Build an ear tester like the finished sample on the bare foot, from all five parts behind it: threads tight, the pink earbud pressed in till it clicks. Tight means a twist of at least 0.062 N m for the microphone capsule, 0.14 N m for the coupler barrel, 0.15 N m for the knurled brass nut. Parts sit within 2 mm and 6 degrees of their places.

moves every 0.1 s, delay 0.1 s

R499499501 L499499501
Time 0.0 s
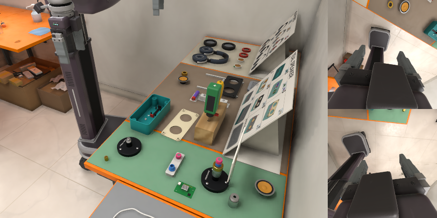C538 R428591433500600501480501402094e423476472 L498590549500600500480500402094e469475579

B502498500
B508494500
B516489500
B524483500
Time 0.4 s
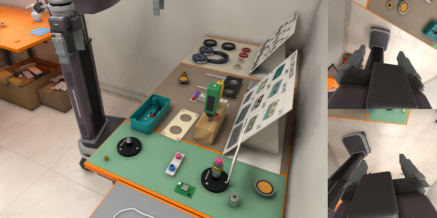C538 R428590432500600501480501402094e424476471 L498589548500600500480500402094e470475577

B531477499
B537472499
B543468500
L501500500 B548465500
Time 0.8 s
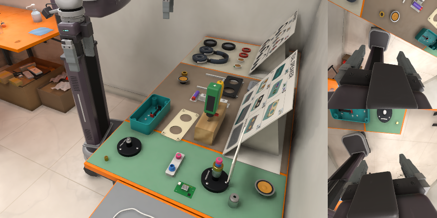C538 R441591418500600501480501402094e435476459 L511589534500600500480500402094e481475566

B552462499
B554460499
B556459499
B555460499
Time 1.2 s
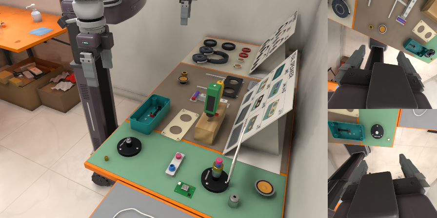C538 R459591397500600501480501402094e453476439 L530590513500600500480500402094e499475545

B555460500
B552462500
B548464499
B543467499
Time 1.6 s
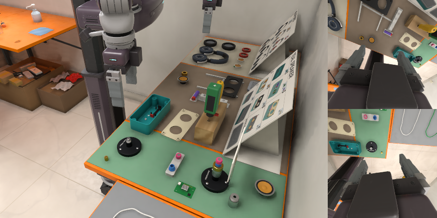C538 R479591376500600501479501402094e472476418 L550590491500600500480500402094e519475524

B538472500
B532477500
B526481500
B518487500
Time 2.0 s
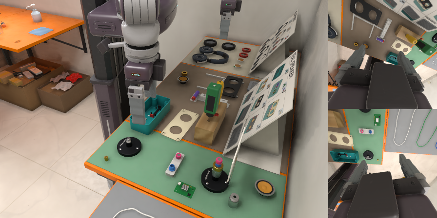C538 R492591360500600501479501402094e488476400 L563590476500600500480500402094e535475506

B509493500
R498498503
hold
hold
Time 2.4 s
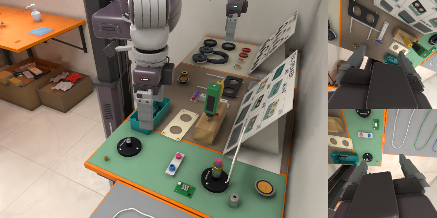C538 R494591358500600501479501402094e490476398 L565590474500600500480500402094e536475504

hold
hold
hold
hold
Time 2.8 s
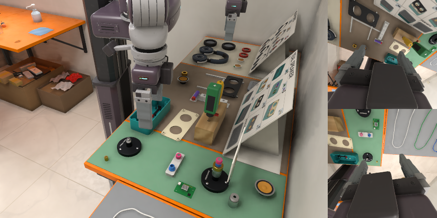C538 R494591358500600501479501402094e490476398 L565590474500600500480500402094e537475504

hold
hold
R499501502 L499501501
R500508501e500509499 L500508501e500509499
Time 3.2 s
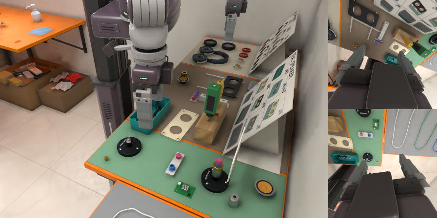C538 R494591358500600501479501402094e490476398 L565590474500600500480500402094e537475504

R500516500e500517500 L500516501e500517500
R500522501e500523499 L500522501e500522499
R499525501e500524497 L499526501e502525497
R499523501e500523497 L499524501e501524498
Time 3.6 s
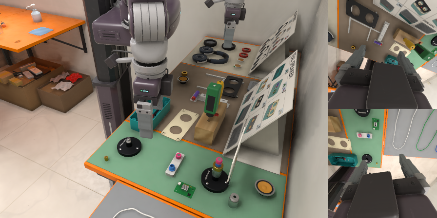C538 R494600358500600501479501402094e490485397 L565599474500600500480500402094e537484503

R499520501e500521499 L499521501e500521499
R500518502e500520500 L499518502e500520500
R500516501e500519501 L500516502e499518501
R499511501e499515504 L500511501e497515503
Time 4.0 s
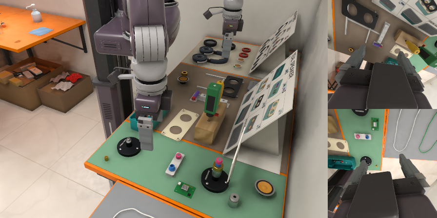C538 R494608358500600501479501402094e490492396 L565607474500600500480500402094e537491503

hold
hold
hold
hold
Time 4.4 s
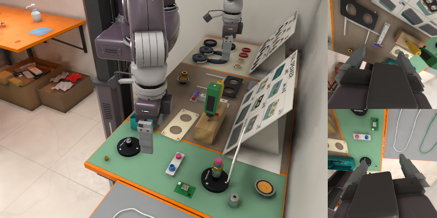C538 R494610358500600501479501402094e490496398 L565609474500600500480500402094e537495504

hold
R494505506500500500460
R486512512500500500460
R476520518499501500460
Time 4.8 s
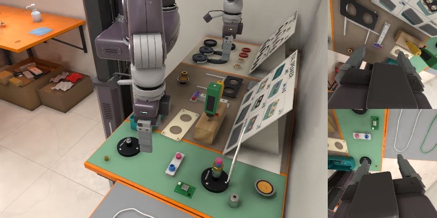C538 R493612360500600501479501402068e490496397 L565609474500600500480500402094e537495504

R467527523499501500469
R461533528500501500500
R459535530500501500500
R459536531499502501500
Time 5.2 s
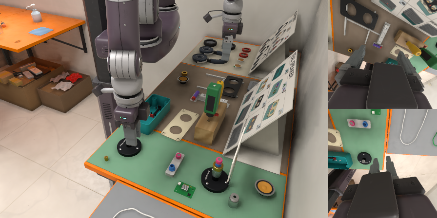C538 R477627371501600501478501402023e479503393 L565609474500600500480500402094e537495504

R459536531
R460535530500501501500e459529486 Le500501500
R460536530500501500500e454532487
R464537526500502500500e456536495
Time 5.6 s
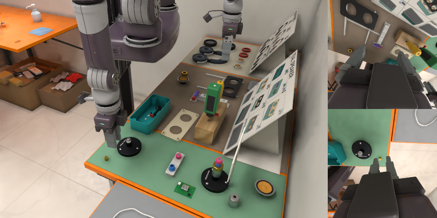C538 R462641383501600501476501403023e466512388 L565609474500600500480500402094e537495504

R471537521e463538498
R483533514
R493527507499501502500
R499519502
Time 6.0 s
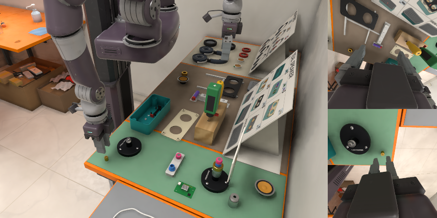C538 R451657390501600500474500403023e449530386 L565609474500600500480500402094e536495504

R500513501500501501500
R500506501
hold
hold
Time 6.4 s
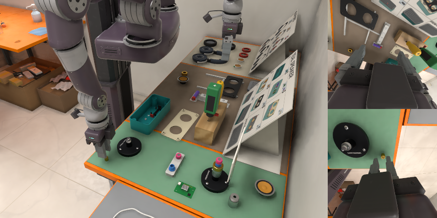C538 R451661390500600501473501404023e449534385 L565609474500600500480500402094e536495504

hold
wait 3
R501498501
hold
R500499501
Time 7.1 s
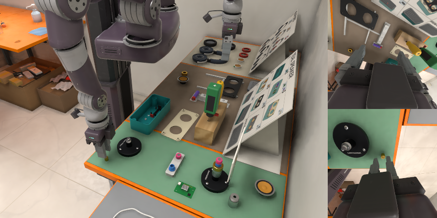C538 R451660390500600500473500404023e449534385 L565609474500600500480500402094e536495504

hold
R500502500
R502508499
R502512499499500500500
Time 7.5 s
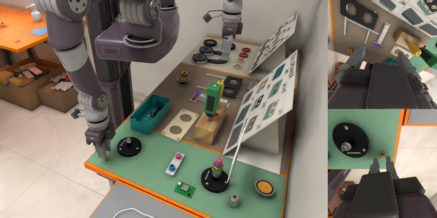C538 R452662390500600500473500404023e449535384 L565609474500600500480500402094e536495504

R502513499
R501511500
R500508501
R499504501
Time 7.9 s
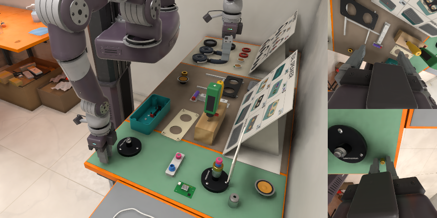C538 R452667389500600500473500404023e449541383 L565609474500600500480500402094e536495504

R500501501
hold
hold
R500499500500500500477
hold
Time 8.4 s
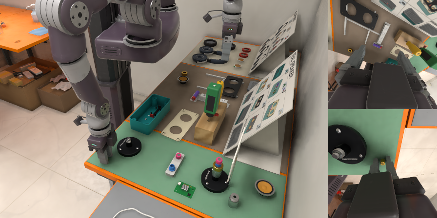C538 R452668389500600500473500404023e449541383 L565609474500600500480500402094e536495504

hold
hold
R500498501
R500493501500497500500
R500485501500492500500
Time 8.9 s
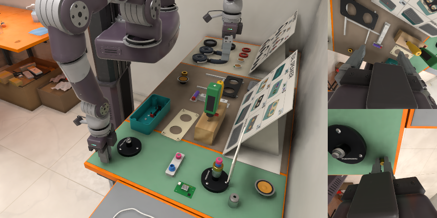C538 R452667389500600500475500403012e449540383 L565609474500600500480500402094e536495504

R501473502500487500500
R504463504500483500500
R516464514500480500500
R529472524501477500500
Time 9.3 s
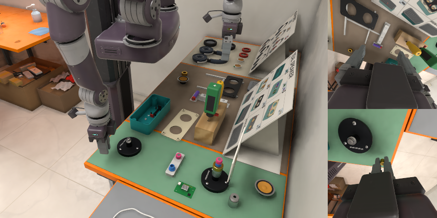C538 R455653392500600499499499400012e452526387 L565609474500600500480500402094e536495504

R534485528501477500500
R532496527500477499500
R526503521500478499500
R518505515500480500500
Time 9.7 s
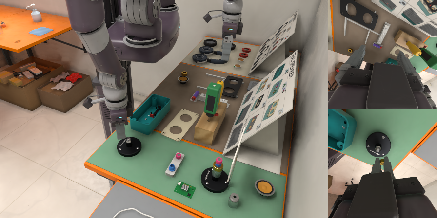C538 R468650402500600500532500405012e462526385 L565609474500600500480500402094e536495504

R509507509500484500500
R503507504500488499500
R500505502500493499500
R499501501500498500500
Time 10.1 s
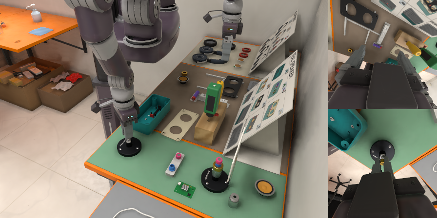C538 R470653404500600500548500413012e464529383 L565609474500600500480500402094e536495504

hold
hold
hold
R501501500
R502503500
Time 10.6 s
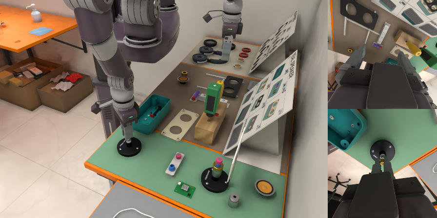C538 R470653404500600500549500413012e463530383 L565609474500600500480500402094e536495504

R501503500
R500503501
R500504501
R500504501
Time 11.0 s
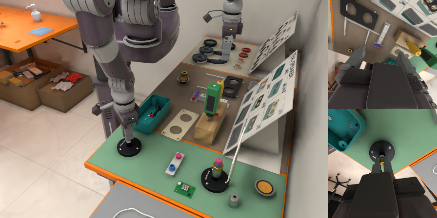C538 R471655403500600500549500413012e464531383 L565609474500600500480500402094e536495504

hold
R500499501
hold
hold
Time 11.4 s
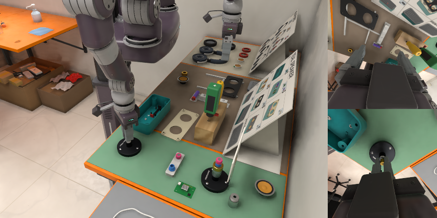C538 R471656403500600500549500413012e464533382 L565609474500600500480500402094e536495504

hold
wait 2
R500499501500525500500
R500499500500550500500
R500499500500559500500
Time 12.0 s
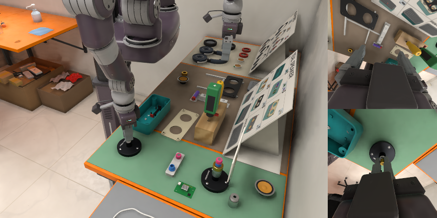C538 R471656403500600500525500403012e464533382 L565609474500600500480500402094e536495504

R500499500500559500500
R500499500499559499500
R500499500499559499500
R500499500500559500500
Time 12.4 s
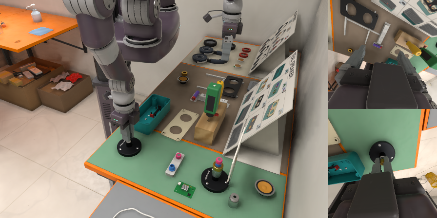C538 R471656404500600500441500419012e464532383 L565609474500600500480500402094e536495504

R500500500500560500500
R500500501499560499500
R500500500499560499500
R500500501500560500500
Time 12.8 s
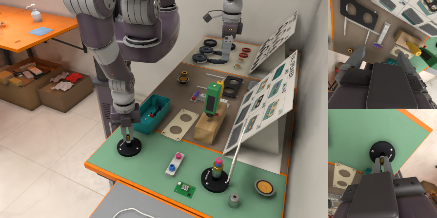C538 R471656404500600499400500496012e464532383 L565609474500600500480500402094e536495504

R500500501500560500500
R500500501500560499500
R500500501499560499500
R500500501499560500500e499502497
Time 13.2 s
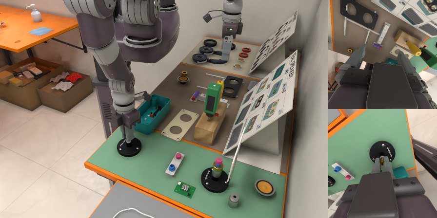C538 R471656404500600500434500575012e464532383 L565609474500600500480500402094e536495504

R500500501500560500500
R500500501500560499500
R500500501499560499500
R500500501499559500500
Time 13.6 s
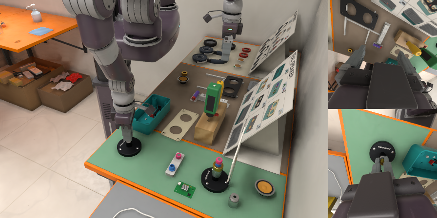C538 R471656403500600500529500596012e464533383 L565609474500600500480500402094e537495503

R500500501500559500500
R500500501500560500500
R500500501500556500500
R500500501500535500500
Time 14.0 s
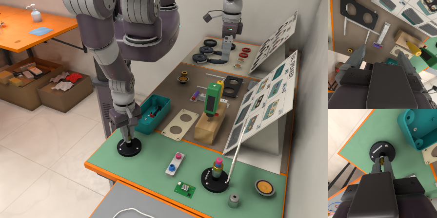C538 R471656404500600500592500539012e464533383 L565609474500600500480500402094e537495503

R500500501500513500500
hold
hold
R500500501500475500514
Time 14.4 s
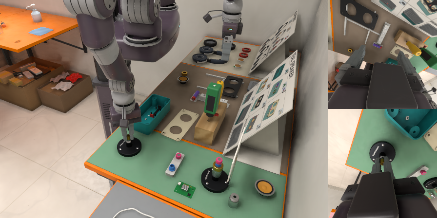C538 R471656403500600500596500528012e464533383 L565609474500600500480500402094e537495503

R500500501500451500509
R500500501500441500500
R500499501500440500500
R500499501500440500500
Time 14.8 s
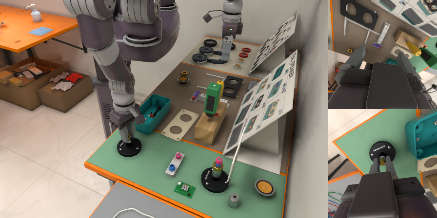C538 R471656403500600500547500588021e464533383 L565609474500600500480500402094e537495503

R500499501500440500500
R500499501500441501500
R500499501500440501500
R500499501500440500500e498501497 Le500501500
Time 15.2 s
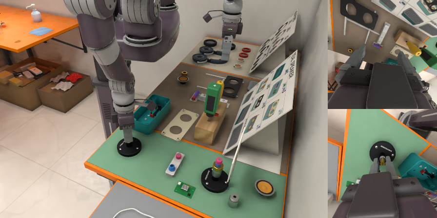C538 R471656403500600500471500596021e464533383 L565609474500600500480500402094e537494503

R500499501500439500500
R500499501500440500500
R500499501500440501500
R500500501500441501500
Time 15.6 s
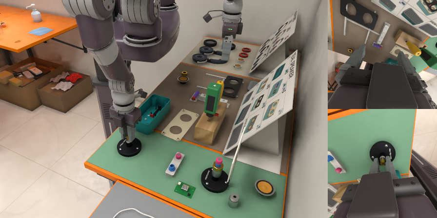C538 R471656403500600500407501536021e464533382 L565609474500600500480500402094e537495503

R500500501500441501500
R500499501500440501500
R499499501500441501500
R500499501501440501500
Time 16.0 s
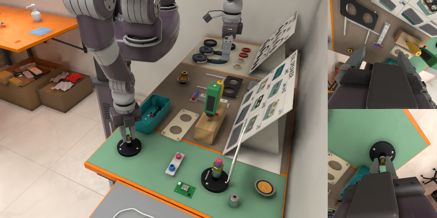C538 R471656404500600499420500440021e464533383 L565609474500600500480500402094e537495503

R500499501501440501500
R500499500500441500500
R500499501500440500500
R499499501500441501500
